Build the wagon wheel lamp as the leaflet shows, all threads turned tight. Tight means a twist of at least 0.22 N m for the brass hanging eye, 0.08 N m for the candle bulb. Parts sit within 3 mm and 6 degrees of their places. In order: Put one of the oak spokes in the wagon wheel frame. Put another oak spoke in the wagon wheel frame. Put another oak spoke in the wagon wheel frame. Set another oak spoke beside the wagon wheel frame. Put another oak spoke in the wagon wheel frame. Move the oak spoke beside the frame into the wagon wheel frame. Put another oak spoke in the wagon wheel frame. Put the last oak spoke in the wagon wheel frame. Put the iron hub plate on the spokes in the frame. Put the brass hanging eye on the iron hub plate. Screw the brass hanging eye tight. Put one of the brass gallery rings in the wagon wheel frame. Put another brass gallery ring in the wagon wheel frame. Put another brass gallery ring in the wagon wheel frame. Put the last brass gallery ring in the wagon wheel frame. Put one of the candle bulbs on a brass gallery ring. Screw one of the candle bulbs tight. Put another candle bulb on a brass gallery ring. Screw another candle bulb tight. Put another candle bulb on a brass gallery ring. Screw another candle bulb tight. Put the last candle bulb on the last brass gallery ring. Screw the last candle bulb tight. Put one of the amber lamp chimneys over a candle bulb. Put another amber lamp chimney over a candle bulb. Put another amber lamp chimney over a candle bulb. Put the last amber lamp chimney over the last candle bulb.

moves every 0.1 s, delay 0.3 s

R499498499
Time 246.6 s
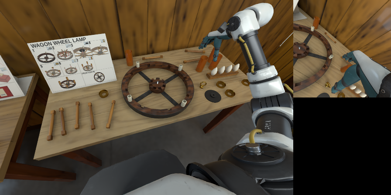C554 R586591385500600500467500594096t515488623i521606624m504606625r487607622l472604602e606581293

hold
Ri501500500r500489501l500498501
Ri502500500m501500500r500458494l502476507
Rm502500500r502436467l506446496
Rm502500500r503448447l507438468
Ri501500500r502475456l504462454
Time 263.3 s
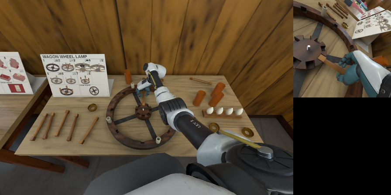C552 R501666383506600498400506502027t515525624i524568626m506568625r490540563l478540558e532605309

R493485483501499504500
R494491486501499503500l500499501
R497495492
hold
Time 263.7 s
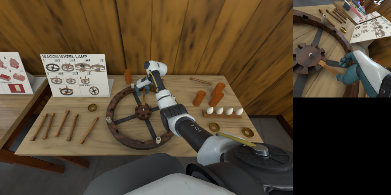C552 R499658379502600500400502501027t515525624i524568626m506568625r490540566l479540559e534612303

hold
hold
hold
B500504500
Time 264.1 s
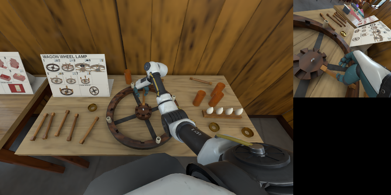C552 R498657376500600500400500500027t515525624i524568626m506568625r490540566l478539560e534613302

B500511500
B500519500
B501527500
B501534501
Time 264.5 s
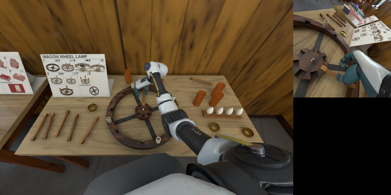C552 R498657376500600500400500500027t515525624i524568626m506568625r490540566l478539560e534613301

B501540501
B500547500
R500498499 B500552500
B501556501
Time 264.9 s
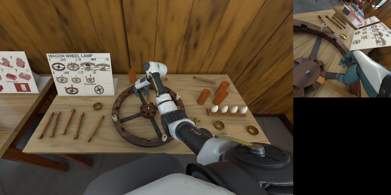C552 R497657376500600500400500500027t515525624i524568626m506568625r490540566l478539560e531613300

B501560501
B501564500
B501566500
B501568501
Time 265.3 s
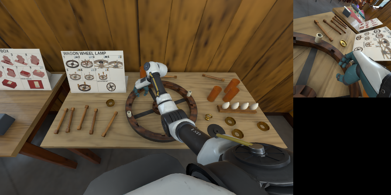C552 R497657376500600500400500500027t515525624i524568626m506568625r490540566l478539560e530613300

B501569501
B501568501
B501566501
B501565500
